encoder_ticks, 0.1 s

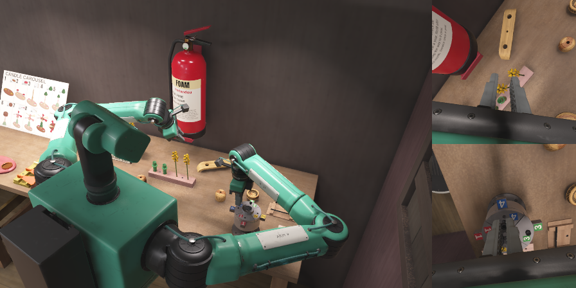R joints 80 38 -79 113 -96 98 -30, 520 -133 151, 0 0 -100, 97 24 0, 8. L joints 84 50 -71 123 -117 89 19, 591 194 269, 57 -7 -82, -64 -65 -40, 19. Torso joints 658. Base. Camera -334 -578 1085, 68 44 -58, 56 -83 3
2954,2479,1155,3331,956,3162,1705,8,3006,2613,1243,3442,716,3059,2261,19,658,0,0,2048

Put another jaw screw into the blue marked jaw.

2953,2478,1153,3330,954,3161,1701,0,3006,2613,1243,3442,716,3058,2261,19,658,0,0,2048
